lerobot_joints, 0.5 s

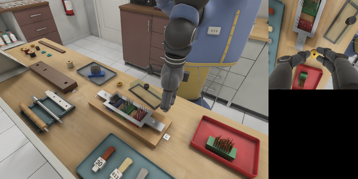R joints -31 136 29 118 -60 28 -11, 653 -381 106, 0 1 -100, -95 32 0, 17, tips 0 -20 176, 15 19 177, -15 21 178. Torso joints 496. Base. Camera 1036 -486 512, -75 -3 -66, -3 100 -1
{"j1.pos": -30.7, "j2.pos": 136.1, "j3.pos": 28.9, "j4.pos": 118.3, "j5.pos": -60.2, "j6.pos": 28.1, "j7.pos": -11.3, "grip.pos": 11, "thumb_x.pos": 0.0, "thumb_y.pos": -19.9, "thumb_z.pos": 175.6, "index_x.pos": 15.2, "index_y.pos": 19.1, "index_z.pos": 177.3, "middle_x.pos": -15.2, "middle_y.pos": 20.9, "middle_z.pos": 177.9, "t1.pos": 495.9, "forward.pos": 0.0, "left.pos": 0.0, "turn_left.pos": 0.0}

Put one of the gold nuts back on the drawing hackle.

{"j1.pos": -33.0, "j2.pos": 136.5, "j3.pos": 25.1, "j4.pos": 111.4, "j5.pos": -58.5, "j6.pos": 28.0, "j7.pos": -25.6, "grip.pos": 2, "thumb_x.pos": 0.0, "thumb_y.pos": -1.4, "thumb_z.pos": 168.3, "index_x.pos": 15.2, "index_y.pos": 4.4, "index_z.pos": 172.2, "middle_x.pos": -15.2, "middle_y.pos": 4.9, "middle_z.pos": 171.5, "t1.pos": 496.1, "forward.pos": 0.0, "left.pos": 0.0, "turn_left.pos": 0.0}
